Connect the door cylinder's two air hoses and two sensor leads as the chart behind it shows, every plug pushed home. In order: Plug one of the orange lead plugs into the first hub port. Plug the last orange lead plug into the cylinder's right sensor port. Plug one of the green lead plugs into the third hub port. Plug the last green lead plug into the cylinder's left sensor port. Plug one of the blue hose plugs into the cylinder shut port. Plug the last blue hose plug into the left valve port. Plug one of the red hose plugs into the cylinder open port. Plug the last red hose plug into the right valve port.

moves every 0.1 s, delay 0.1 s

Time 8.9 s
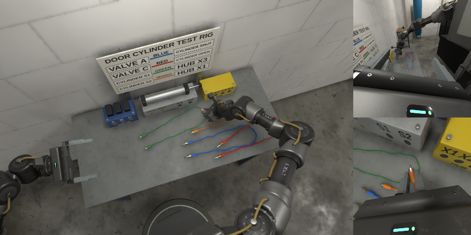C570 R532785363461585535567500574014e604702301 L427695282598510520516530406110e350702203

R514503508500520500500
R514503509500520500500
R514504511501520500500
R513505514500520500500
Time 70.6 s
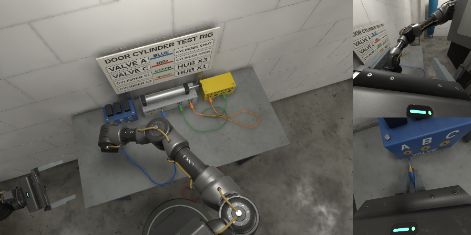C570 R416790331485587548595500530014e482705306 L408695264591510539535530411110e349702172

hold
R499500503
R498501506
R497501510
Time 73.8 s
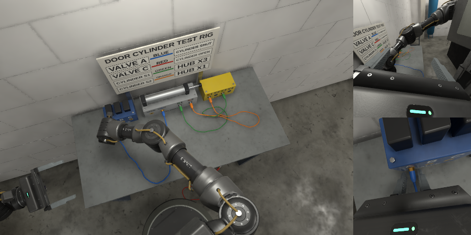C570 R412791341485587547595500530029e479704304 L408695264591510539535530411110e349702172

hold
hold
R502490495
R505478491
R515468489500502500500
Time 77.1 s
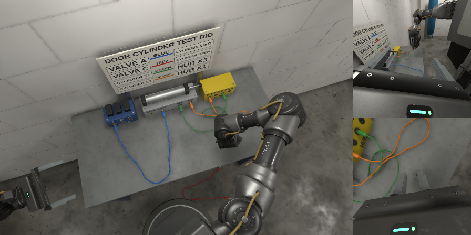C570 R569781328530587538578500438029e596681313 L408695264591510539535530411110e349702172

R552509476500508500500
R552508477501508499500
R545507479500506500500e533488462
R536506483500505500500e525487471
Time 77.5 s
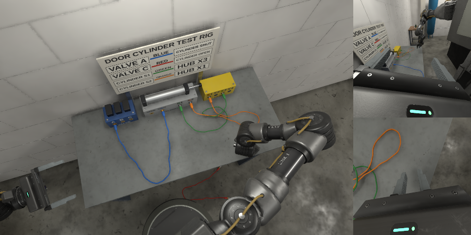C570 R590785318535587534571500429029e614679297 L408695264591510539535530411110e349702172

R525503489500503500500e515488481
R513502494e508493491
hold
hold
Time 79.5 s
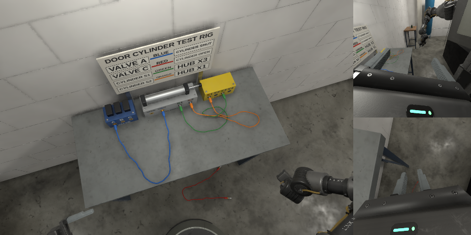C570 R629786277536587533568500427029e647675255 L438694227591510539535531411110e379702136

hold
hold
hold
hold
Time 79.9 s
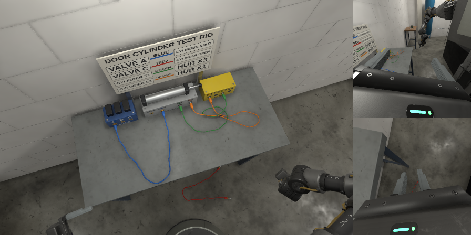C570 R628786278536587533568499427029e647675256 L437695228591510539535530411110e379702136

hold
hold
R500501500 L499501500
R500503499e500503500 L501503499e500503500
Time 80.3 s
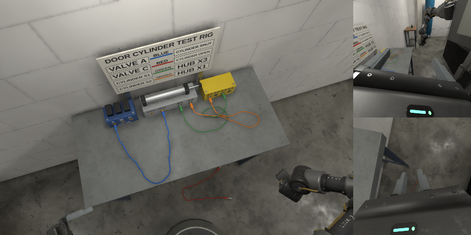C570 R628786278536587532568499427029e647675256 L437695229591510539535530411110e379702136

R501506499e500507500 L501506499e500507500
R500510500e500511499 L500510500e500511500
R500513500e501514499 L499513500e500514500
R499517501e500517500 L499517500e500517500
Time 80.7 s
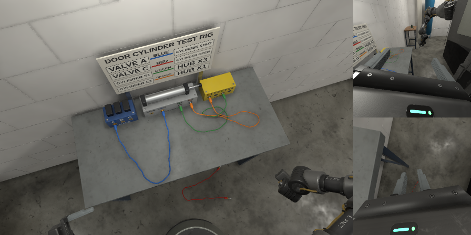C570 R629790278536587533568499427029e647679256 L437698228591510539535530411110e379706136

R500520500e500520500 L500520500e500520500
R500523500e499522501 L501523500e500522500
R500526499e498523502 L501526500e500524500
R500527500e498524503 L500527500e501524499
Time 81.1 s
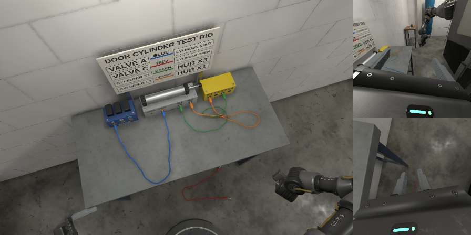C570 R628798278536587533568500427029e646688256 L437707228591510539535530411110e379715136

R500522500e499521501 L499522500e500521500
R500520500e500520500 L500521500e500521500
R501520499e501521499 L500521499e500521500
R500521500e500522500 L500522499e500521500
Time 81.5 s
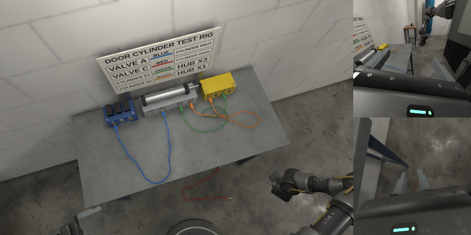C570 R628808278536587533568499427029e646697257 L437717228591510539535530411110e379724135

R500520500e500521500 L500519500e500520500
R500521500e500521500 L500520501e500521500
R500522500e500522500 L500522500e500522500
R500521500e500522500 L500522499e500522500
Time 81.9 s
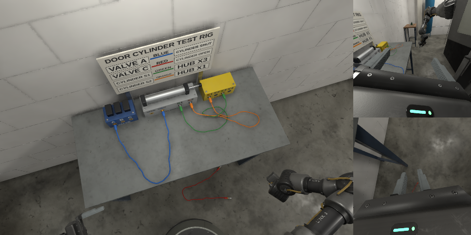C570 R629817278536587533568499427029e646706257 L437725228591510539535530411110e379733136

R500521500e500521500 L500521499e500522500
R500522500e500522500 L500521500e500522500
R500523500e500523500 L500523500e500522500
R500522500e500522500 L500522500e500521500
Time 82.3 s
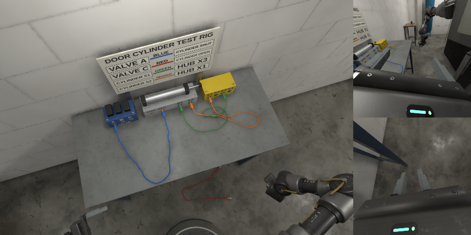C570 R628826278536587533568499427029e646715257 L437734228591510539535530411110e379742135

R500521500e500521500 L500521500e500521500
R500520500e500521500 L500520500e500521500
R500520499e501521499 L500521500e500522500
R500521499e501522499 L500521500e500522500
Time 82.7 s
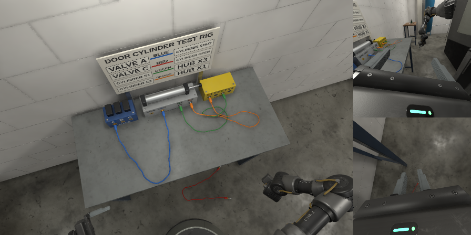C570 R628835278536587533568499427029e646724257 L437743228591510539535530411110e379751135

R500523500e500523500 L500523500e500523500
R500522500e500523500 L500522500e500523500
R500523500e500523500 L500523500e500523500
R500523500e500523500 L500523500e500523500
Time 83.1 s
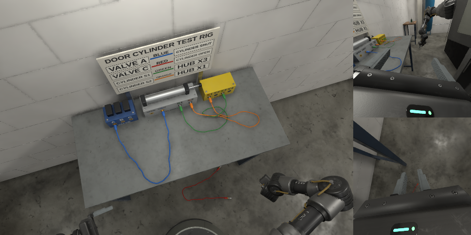C570 R628844278536587533568499427029e646733257 L437753228591510539535530411110e379760136

R500525500e499524501 L500525499e500524500
R500522500e500523499 L499523500e500523500
R500521500e501522499 L499521500e500522500
R500522500e500523500 L500522500e500522500
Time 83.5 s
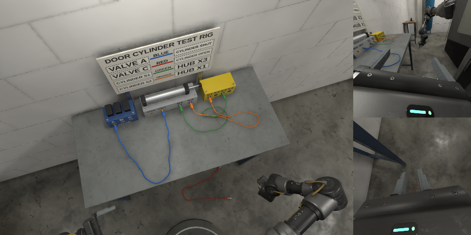C570 R628854278536587533568499427029e646743257 L437762228591510539535530411110e379769136

R500522500e500522500 L501522500e500522500
R500522500e500522500 L500522500e500522500
R500523500e500523500 L500523500e500523500
R500523500e500523500 L500523499e500523500
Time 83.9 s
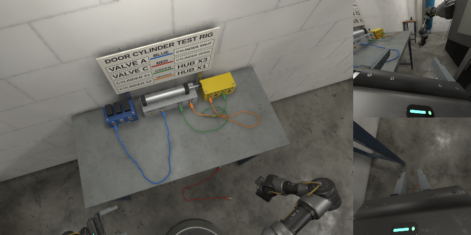C570 R629863278536587533568499427029e646752257 L437771228591510539535530411110e379779136

R500521500e500522500 L500521500e500522500
R500522500e500522500 L500522500e500522500
R500523499e500523500 L500523500e500523500
R500523500e500523500 L500523500e500523500
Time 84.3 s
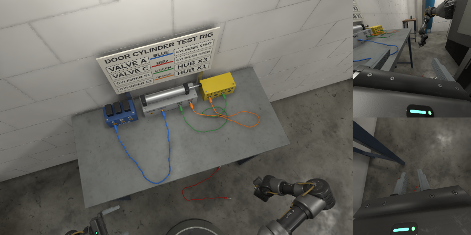C570 R629872278536587533568499427029e646762257 L437781228591510539535530411110e379788136

R500522500e500523499 L500523500e500523500
R500521500e501523499 L500522500e500523500
R500519500e502522497 L500519500e500522500
R500516499e503519496 L500515499e500519501
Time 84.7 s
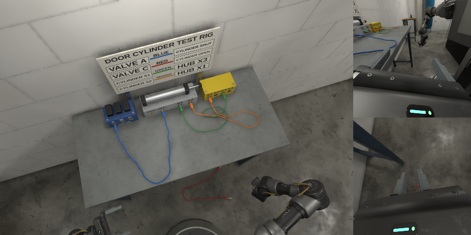C570 R628881278536587533568499427029e646771256 L437790228591510539535530411110e379797136

R500512499e502514498 L500511499e500514500
R500508500e500509500 L500509500e500509500
R500505500e500505501 L500506500e500505500
hold
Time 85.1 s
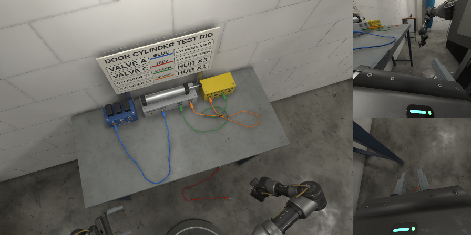C570 R629886278536587533568499427029e647775255 L437794228591510539535530411110e379802136

hold
L500500500
hold
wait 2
R500502500 L500502500
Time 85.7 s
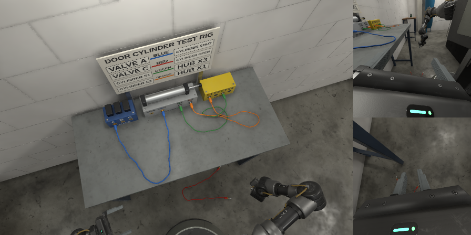C570 R629886278536587533568499427029e647775256 L437795228591510539535530411110e379802136

R500507500e500507500 L500506500e500506500
R500512500e500513500 L500512500e500513500
R500516500e501518499 L500517500e500518500
R500520500e500520500 L500521500e500520500
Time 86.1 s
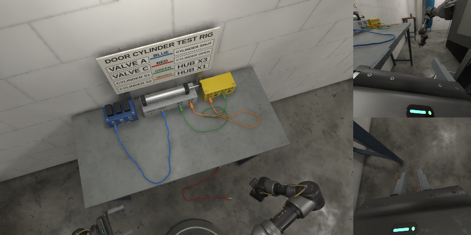C570 R629891278536587532568499427029e647780256 L437799228591510539535530411110e379806136

R500525500e498523503 L500525500e500522499
R500528500e497525504 L500528500e500525499
R500527500e498525502 L499527500e500525499
R500525500e500524501 L499525500e500525500
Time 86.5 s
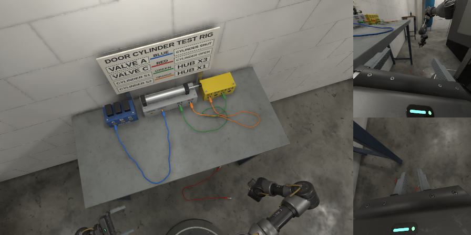C570 R628901278536587533568499427029e646790257 L437810228591510539535530411110e379816135

R500523500e500523499 L500523499e500524500
R500523500e500523499 L500523500e500523500
R500523500e500523500 L500523500e500523500
R500522499e501522499 L500521500e500522500
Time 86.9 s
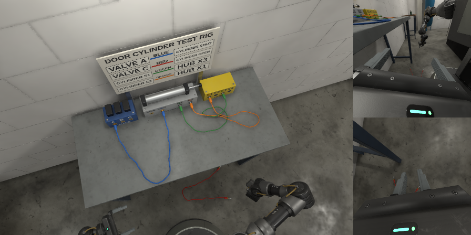C570 R628911278536587533568499427029e646799257 L437820228591510539535530411110e379826135

R500522500e500522500 L500522500e500522500
R500522500e500522500 L500523500e500522500
R500521500e500522500 L500522500e500522500
R500521500e500522499 L500521500e500522500
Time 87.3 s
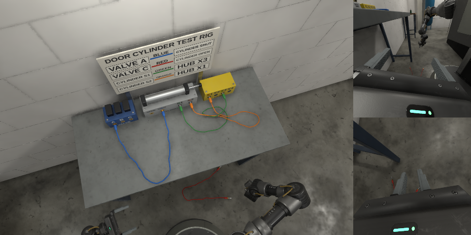C570 R628920278536587533568499427029e646808257 L437829228591510539535530411110e379835135

R500522500e500522499 L500521499e500522500
R500521500e500521499 L500521500e500522500
R500521500e500521500 L500521500e500522500
R501522499e500522500 L500522500e500522500
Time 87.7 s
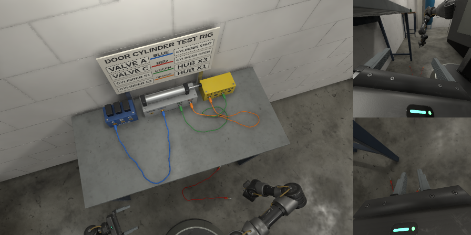C570 R629929278536587533568499427029e646817257 L437837228591510539535530411110e379844136

R500522500e500523500 L500522500e500522500
R500522500e500523500 L500523500e500522500
R500522500e500523500 L500523500e500523500
R500520500e501522498 L500520500e500522500
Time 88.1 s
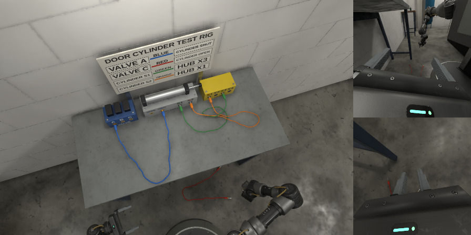C570 R629938278536587533568499427029e646826257 L437847228591510539535530411110e379853136

R500517500e503521496 L500516500e500521501
R500512500e502515497 L500511499e500515501
R500507500e501508499 L500507499e500508500
L500503500
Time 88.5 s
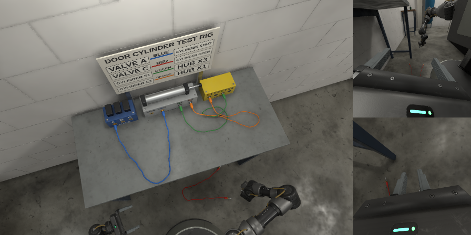C570 R629944278536587533568499427029e647833255 L437852228591510539535530411110e379859136

hold
R499500500
hold
hold
R493507497500502500500
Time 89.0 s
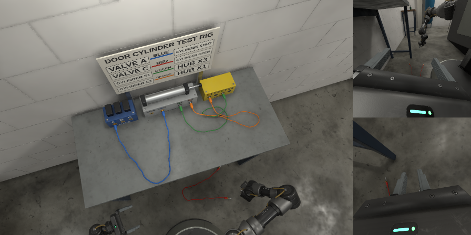C570 R628944278536587533568499427029e647833256 L437852228591510539535530411110e379859136

R484515494500506500500
R475524490500510500500
R468531486500514500500e448541549
R464535484500517500500e439548546
